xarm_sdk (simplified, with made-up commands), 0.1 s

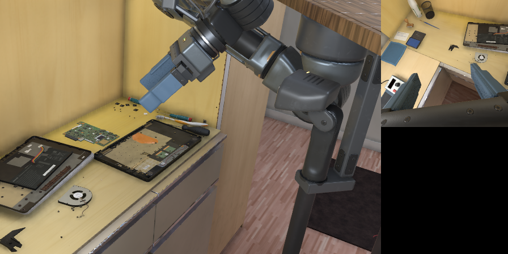R 715 97 1155, 67 -8 -74, -18 -98 -6, 94. Camera 863 803 1467, -28 -84 -46, -96 26 10
arm.set_servo_cartesian([714.7, 96.7, 1155.4, -175.0, -42.4, -14.0])
arm.set_gripper_position(850)

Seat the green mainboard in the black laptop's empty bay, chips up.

arm.set_servo_cartesian([757.4, 56.3, 1152.1, -172.6, -40.4, -19.2])
